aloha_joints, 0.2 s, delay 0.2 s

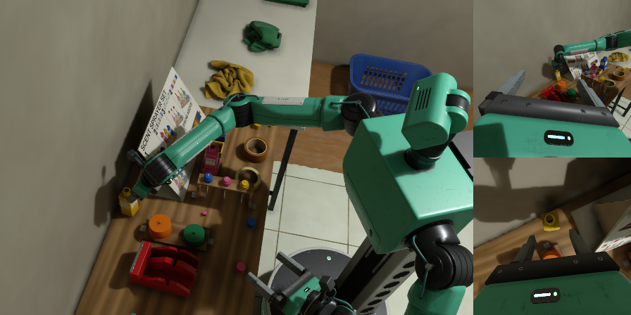R joints 65 34 -65 78 -139 89 77, 763 -304 164, 35 -29 -89, -64 -77 0, 70. L joints 25 35 -1 136 -101 63 -29, 497 153 444, 52 -85 -13, -82 -44 -38, 110. Torso joints 721. Camera 766 530 1426, -23 -57 -79, -96 25 9
[0.441, 0.610, -0.020, 2.380, -1.760, 1.107, -0.500, 1.00, 1.136, 0.591, -1.130, 1.356, -2.424, 1.555, 1.337, 0.64, 0.721]

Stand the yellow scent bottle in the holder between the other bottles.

[0.441, 0.610, -0.020, 2.380, -1.760, 1.107, -0.501, 1.00, 1.104, 0.566, -1.146, 1.241, -2.442, 1.440, 1.278, 0.64, 0.721]
